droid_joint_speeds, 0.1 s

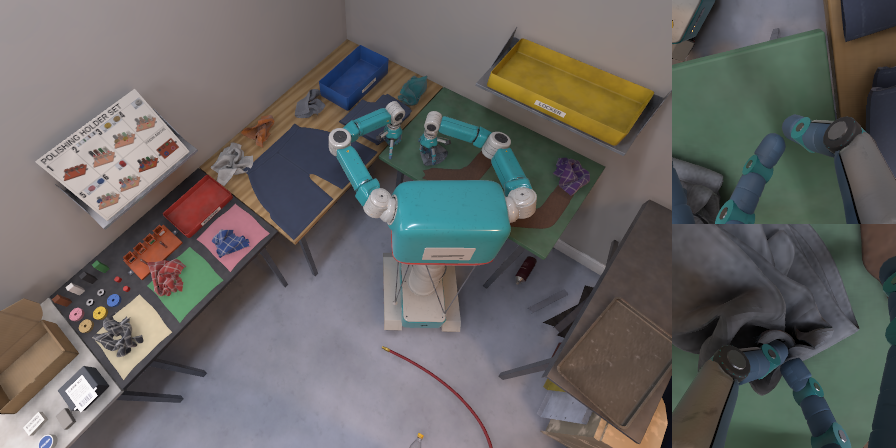R joints 86 14 -61 73 78 -99 -40, 478 25 845, 0 -1 -100, -39 92 -1, 0, tips 0 -6 124, 75 0 122, 0 6 122, -75 0 122. L joints 93 55 -76 96 -81 89 144, 493 198 895, 0 1 -100, 11 99 1, 3, tips 0 8 123, 96 0 109, 0 -8 123, -96 0 109. Torso joints 329. Base. Camera -681 310 2350, 45 9 -89, 4 -100 -8

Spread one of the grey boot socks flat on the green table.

[-0.03, 0.01, -0.01, 0.02, -0.02, 0.02, 0.01, 1.00, 0.000, 0.000, 0.000, 0.000, 0.000, 0.000, 0.000, 0.000, 0.000, 0.000, 0.000, 0.000, 0.00, -0.01, 0.00, 0.00, 0.00, 0.00, 0.00, 0.97, 0.000, 0.000, 0.000, 0.000, 0.000, 0.000, 0.000, 0.000, 0.000, 0.000, 0.000, 0.000, 0.000, 0.000, 0.000, 0.00]
